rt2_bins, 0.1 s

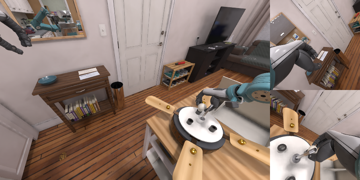R 477 -344 192, 0 0 -100, 98 19 0, 31, tips 14 24 125, 21 71 125, 4 69 125. L 507 388 466, 34 1 -94, -94 -5 -34, 26, tips 15 -26 124, 21 -68 125, 5 -68 125. Base. Head 0 39. Camera 174 0 544, 78 0 -63, 0 -100 0

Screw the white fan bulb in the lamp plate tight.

0 128 128 128 128 130 162 166 128 126 128 128 128 128 128 128 128 128 128 128 128 128 128 185 128 128 128 128 128 128 128 128 128 128 128 128 128 128
